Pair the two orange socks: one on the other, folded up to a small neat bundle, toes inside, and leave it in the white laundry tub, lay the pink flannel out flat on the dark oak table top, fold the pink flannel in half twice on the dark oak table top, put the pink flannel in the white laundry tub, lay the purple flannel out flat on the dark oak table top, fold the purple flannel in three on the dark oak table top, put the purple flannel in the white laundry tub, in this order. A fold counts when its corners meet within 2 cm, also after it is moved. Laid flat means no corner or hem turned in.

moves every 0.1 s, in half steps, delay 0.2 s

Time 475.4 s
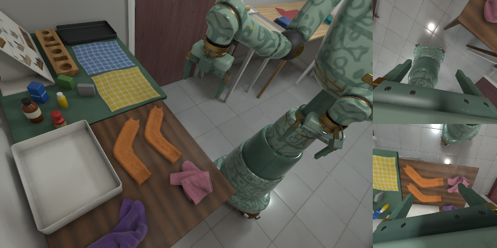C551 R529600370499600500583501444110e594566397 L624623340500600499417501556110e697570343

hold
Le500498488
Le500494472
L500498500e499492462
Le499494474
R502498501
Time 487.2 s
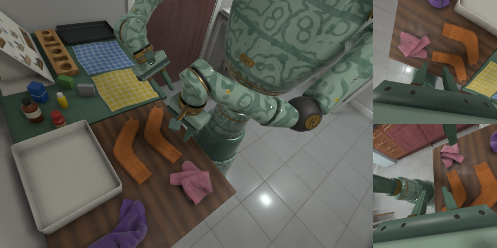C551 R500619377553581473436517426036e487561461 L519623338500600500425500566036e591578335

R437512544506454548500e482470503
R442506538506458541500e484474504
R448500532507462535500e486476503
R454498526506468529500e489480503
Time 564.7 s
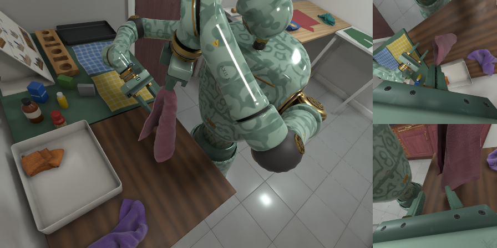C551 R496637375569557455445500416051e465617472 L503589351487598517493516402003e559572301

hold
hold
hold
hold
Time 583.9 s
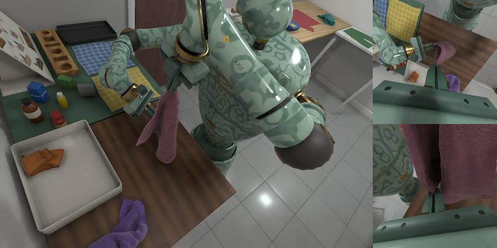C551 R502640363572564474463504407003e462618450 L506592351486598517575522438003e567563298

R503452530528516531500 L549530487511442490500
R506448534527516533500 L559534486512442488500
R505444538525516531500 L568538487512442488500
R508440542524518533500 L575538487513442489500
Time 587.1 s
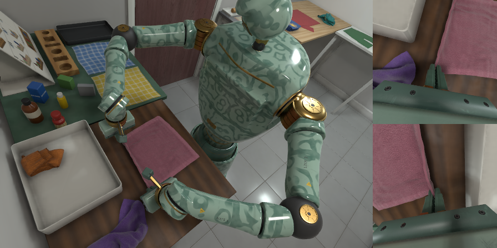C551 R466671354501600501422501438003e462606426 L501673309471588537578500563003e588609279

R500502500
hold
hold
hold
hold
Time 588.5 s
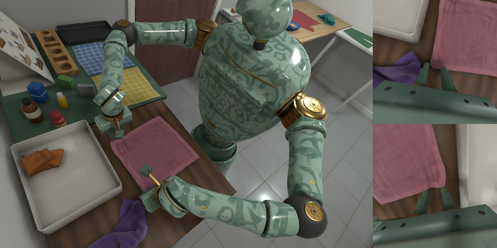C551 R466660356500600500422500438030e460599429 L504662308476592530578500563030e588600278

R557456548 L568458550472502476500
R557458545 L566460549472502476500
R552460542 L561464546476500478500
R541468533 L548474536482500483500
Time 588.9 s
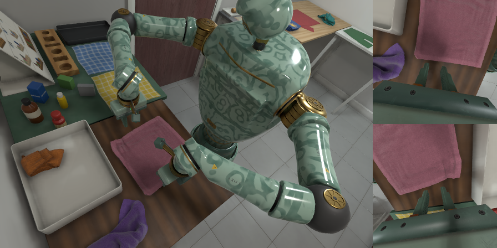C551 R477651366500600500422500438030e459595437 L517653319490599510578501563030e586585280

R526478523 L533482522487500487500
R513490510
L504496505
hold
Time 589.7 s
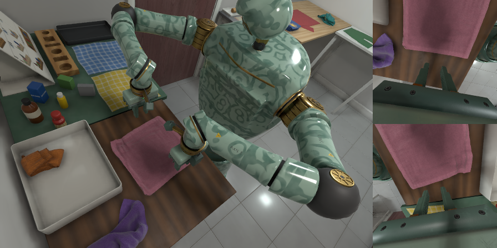C551 R484646371500600500422500438036e459592440 L524649324499600500577500563016e583577283

R510510511500498500500 L437554488501454498500
R513514513 L420568485500442500500
R517516515500498500500 L418574486500438500500
R517514515500498500500 L424574483500444500500
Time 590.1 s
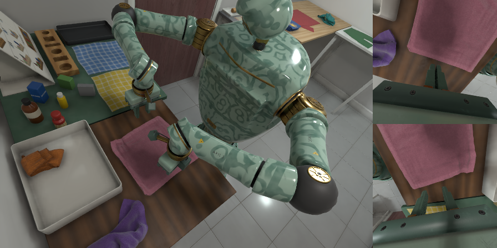C551 R486649373500600500422500437036e459594441 L512660321500600501555499584003e573583287

R514514515500498500500 L448568478499462502500
R514516515 L471558474499482502500
R517514515500498500500 L486538468
R518514513 L494520464501498503500
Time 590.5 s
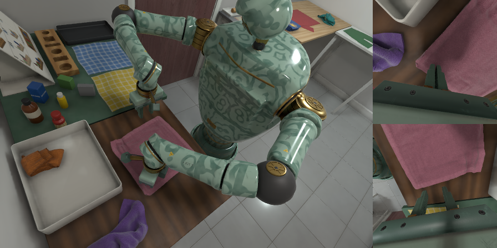C551 R489652376500600500423500436036e458596443 L500674317501600500529499596003e563592292

R517514515500498500500 L496508460
R517516515 L497502459499500502500
R515516514500498500500 L494498459
R515516514 L495494462
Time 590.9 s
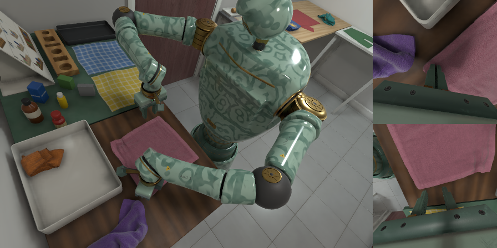C551 R492656379500600500424500435036e458598444 L499677308500600501528499596003e565596290

R514514515500498500500 L499476471
R516514516 L503456483500504500500
R517514515500498500500 L513442505499518502500
R517514515 L529438526499534502500e524456487
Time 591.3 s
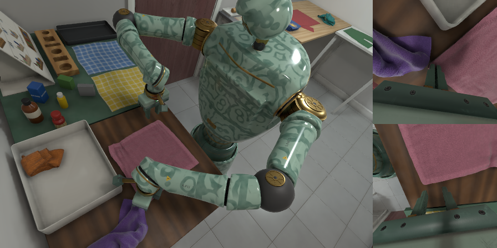C551 R494659382500600500425500434036e458600445 L499674302500600501528499596003e566596289

R515514514500498500500 L544436543500550500500
R515514514500498500500 L553440552500558500500
R512512512500498500500 L547452549500552500500
R509508508 L534466537498538499500
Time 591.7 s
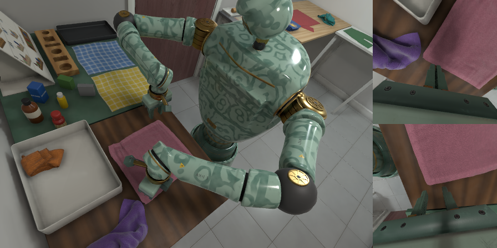C551 R498663385500600500426500433036e459602446 L507659310499600501559500581003e574586286

L518482520499520497500
R503502502 L508492507501508498500
R502500501
L502500501
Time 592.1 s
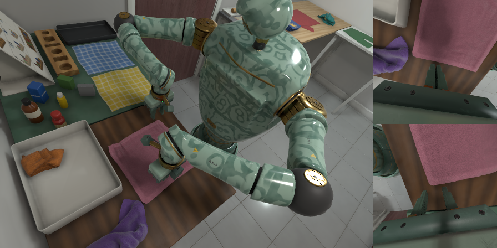C551 R499664386500600500426500432036e459603446 L511655315500600500572500569003e576583285

hold
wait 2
L499500502
hold
L501498503
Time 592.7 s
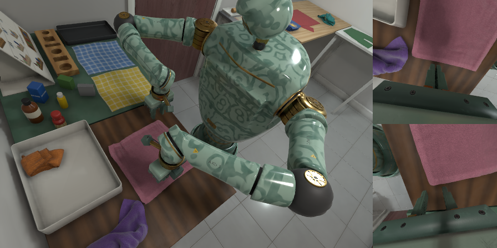C551 R499664386500600500426500432036e459603446 L511655315500600501572500569003e576583285

hold
hold
R502500501 L513504510499500502533
R503500499 L530510525
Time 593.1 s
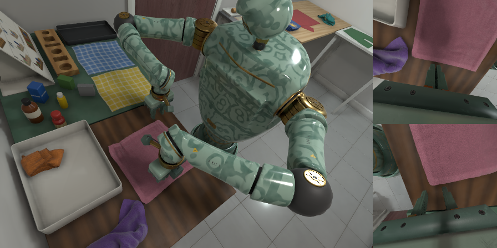C551 R499664386500600500426500432036e459603446 L511655315500600501572500569003e576583285

R508500498499500502500 L552518542
R511502497 L569524560499502502500
R511502497498500503500 L582530570
R511502497 L584532573497502501500
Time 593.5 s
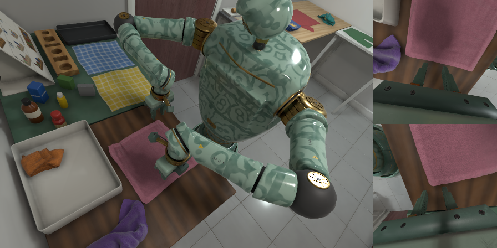C551 R500664386500600500426500433036e459604445 L519658322499600500572501569036e579583283

R511502497496500502500 L583532572497502501500
R511506497496502502500 L578534568499502502500
R508516498 L563538554
R507528500 L543542537500502500500
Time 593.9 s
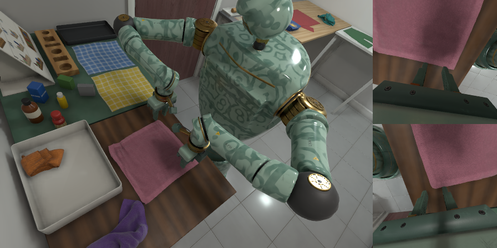C551 R502665385498600498426497433036e459604443 L534664336497600498574504568036e578584283

R504538500 L521546519
R502542501 L508546507
R502536501 L500536500
R502522501 L500522500
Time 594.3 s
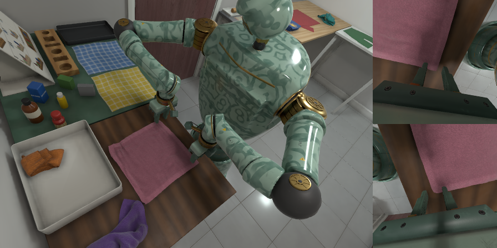C551 R504672385498600497426497433036e459609442 L544674344496600498574504567036e574592285

R502510501 L500510500
hold
hold
R499504502500500500464 L500506500501500498464
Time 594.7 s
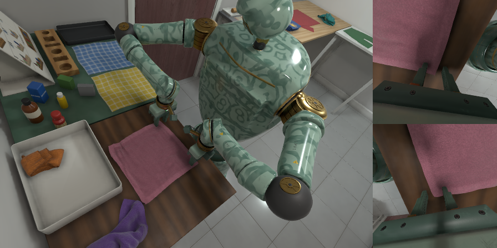C551 R504676385497600497425496434037e460611442 L544678344496600497574505567036e573594285

hold
hold
hold
hold
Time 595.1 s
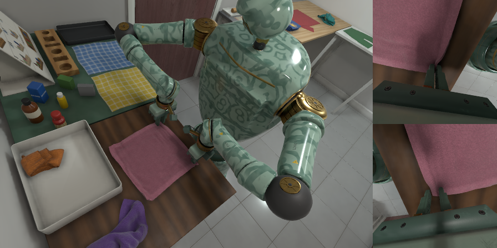C551 R503676384497600496425495434005e460611442 L543678344496600497574505567004e573594285

hold
R498496499504500498500 L499498497
R492486493 L492486493502500497500
R480468483505500496500 L480466483503500495500
R468452476503500495500 L467450473503500495500
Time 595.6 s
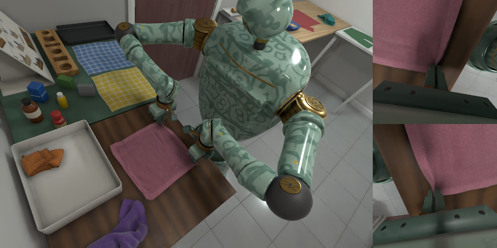C551 R503675384498600498425497434004e460610442 L543677344496600498574504567003e574593285

R453448465503500495500 L453446462505500496500
R444454457506500494500 L442452456505500496500
R440466453509500489500 L438462451508500491500
R442476454510500487500 L440474453510500487500
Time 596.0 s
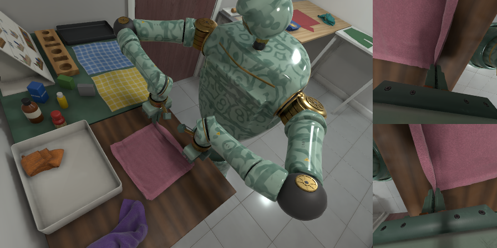C551 R495665378501600500425501433004e459603440 L535667337500600501574499567003e577585284

R454484463509500489500 L452484464511500490500
R472490476507500492500 L469490477506500494500
R487496490 L486494489504500498500
hold
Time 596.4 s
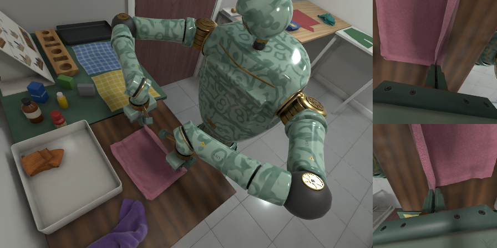C551 R484660369509599508426512434004e459599434 L524662328508599508574488567003e576585284

hold
hold
hold
hold
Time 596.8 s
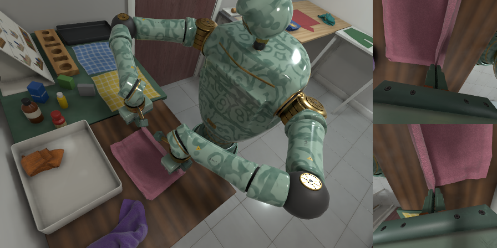C551 R483660368510599508426513434004e459599434 L522662327509599509574487566003e576586284

hold
R487500490505500496500 L491502492503500495500
R470500475508500491500 L476504481508500491500
R449506456515500483500 L459510467514500485500
R435510445517500480500 L447516457517500480500
R434516442516500481500 L442520454518500481500
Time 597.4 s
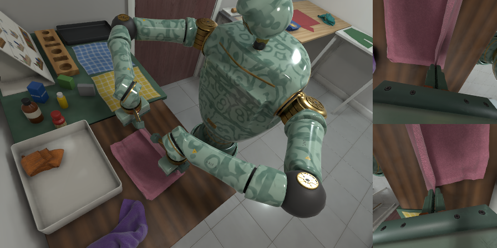C551 R479661365515598513427519435004e461599427 L519663325513598513573481566003e573588286

R438522447514500485500 L442524456515500483500
R446528454509500489500 L449528460510500487500
R452532460 L453532465507500492500
R466530471500500500500 L467530473e466548538
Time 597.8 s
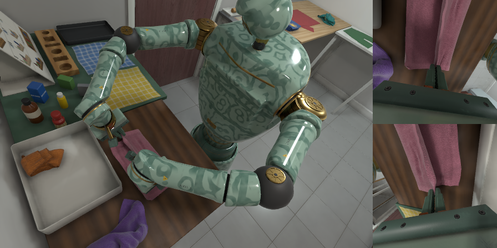C551 R465665353528593525431538438004e470601406 L507667315528593526569462562003e560598295

R483522485499500502500 L485524486e486538520
R495514497498500503500 L498514496e495520504
hold
hold
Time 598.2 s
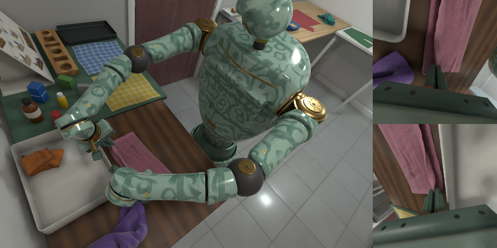C551 R459671348529592526431539438004e476606398 L501673310530591528568459561003e556605300

hold
R502500501 L502500501
hold
hold
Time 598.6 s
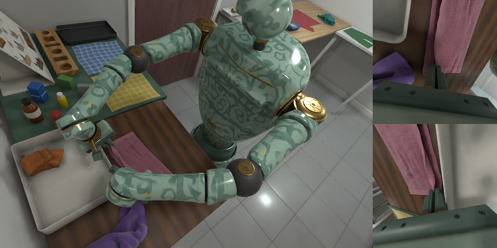C551 R459671348528593525431538438004e476606398 L501673310529592527568460561003e556605300

R502500501
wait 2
R509488508501500498500 L510486506
R521474515502500497500 L521472512
R535458528500500500500 L535458523498500503500
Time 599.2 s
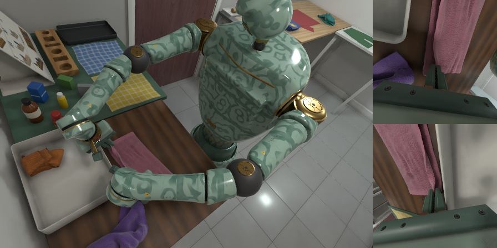C551 R460671349529592525431538438004e475605399 L502673311529592527568460561003e557605299

R549450539497500505500 L547452535493500508500
R561452550493500512500e451474599 L559454545487500513500
R570458558488500516500 L569460553485500517500
R574472563485500517500 L573472557485500517500
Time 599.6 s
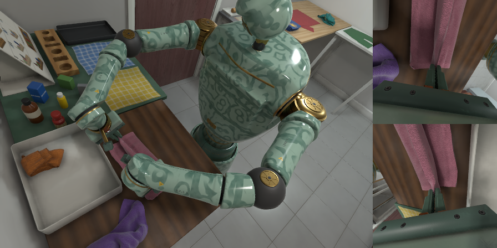C551 R469661356524595522430532437004e465598415 L511664317523595522570468564003e567596289

R578486565485500517500 L575486558485500517500
R555500544489500510500 L551500540491500511500
R517508515 L516508512
R475518480507500492500 L472516476504500493500
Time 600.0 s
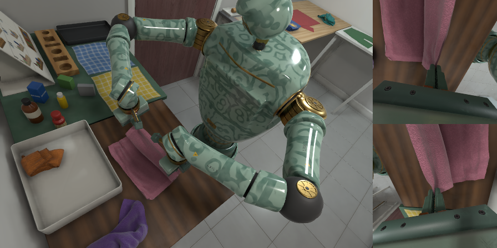C551 R483658368513599511427517434004e460598432 L525660328512599512573483566003e578590283

R446522454514500485500 L438518451512502484500
R433524444516500481500 L427522443517500480500
R435528445516500481500 L429528444517500482500
R441530451514500485500 L437532449514500485500
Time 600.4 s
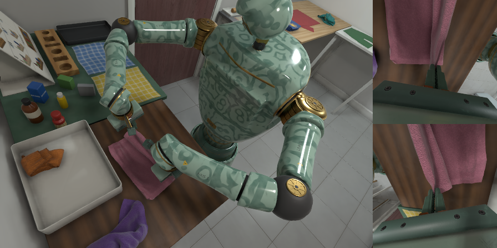C551 R474662360522595520429530436004e462599421 L515664320522595520571470564003e570595287

R448532455509500489500 L445534456509500489500
R460530465 L458532468505500496500
R478524482 L479524485
R493516496 L494516494
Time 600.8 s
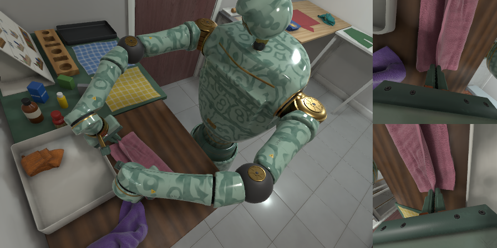C551 R463669351531591527432541439004e473604402 L503671311530591528568459561003e557604298

R500508500500500500500
hold
hold
hold
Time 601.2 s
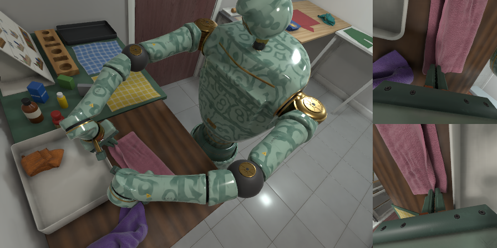C551 R462672350531591527432541439004e475605400 L502673310530591528568459561003e556606299

hold
hold
R502496501
hold
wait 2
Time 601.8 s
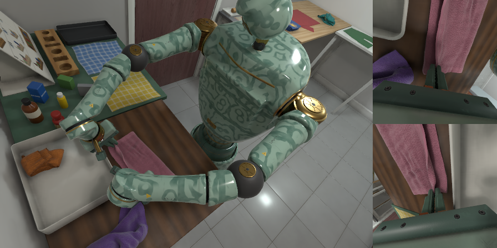C551 R462671350531591527432541439004e474605400 L502673310530591528568460561003e556606299

R497496498500500500522 L498496499500500500523
R494492494499500502500 L493492496
R492480490 L489480491e491502511
R488466488498502503500 L489466491498498499500e493498508
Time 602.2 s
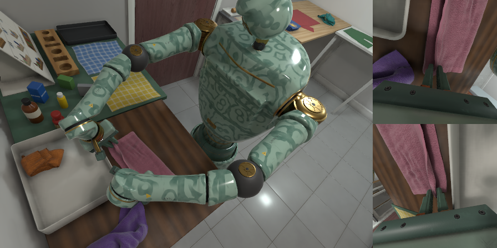C551 R461671349530591527432541439026e475605399 L501673309529591528568460561026e556605300

R492454486498510508500 L496456495493490500500
R501450487502522513500 L503450502486482503500
R514452485503536518500 L516454512479468508500
R521460485505548524500 L525462520473456510500
